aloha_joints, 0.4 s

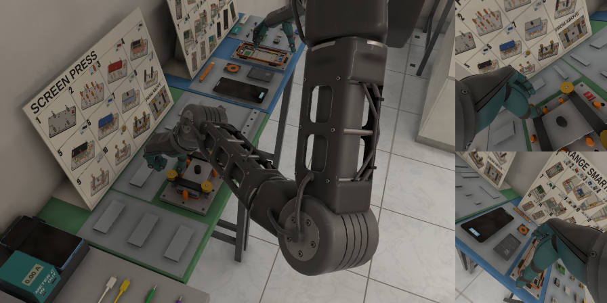R joints -66 -6 23 136 40 -39 -33, 158 -340 91, 0 0 -100, 100 0 0, 96, tips 15 -12 123, 21 106 124, 4 106 125, -13 107 122. L joints -14 48 -38 123 -3 -53 50, 338 187 61, -1 0 -100, -98 19 0, 32, tips 19 -23 125, 24 -70 125, 7 -70 126, -10 -40 66. Torso joints 566. Base. Camera 83 781 801, 13 -67 -73, -98 -21 2
[-0.241, 0.829, -0.664, 2.148, -0.046, -0.931, 0.878, 0.34, 0.019, -0.023, 0.125, 0.024, -0.070, 0.125, 0.007, -0.070, 0.126, -0.010, -0.040, 0.066, -1.161, -0.104, 0.405, 2.381, 0.701, -0.683, -0.581, 1.00, 0.015, -0.012, 0.123, 0.021, 0.106, 0.124, 0.004, 0.106, 0.125, -0.013, 0.107, 0.122, 0.566, 0.000, 0.000, 0.000]

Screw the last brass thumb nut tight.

[-0.293, 0.879, -0.638, 2.173, -0.056, -0.900, 0.907, 0.34, 0.015, -0.023, 0.125, 0.024, -0.070, 0.125, 0.007, -0.070, 0.126, -0.010, -0.040, 0.066, -1.162, -0.105, 0.404, 2.381, 0.700, -0.682, -0.581, 1.00, 0.015, -0.012, 0.123, 0.021, 0.106, 0.124, 0.004, 0.106, 0.125, -0.013, 0.107, 0.122, 0.566, 0.000, 0.000, 0.000]
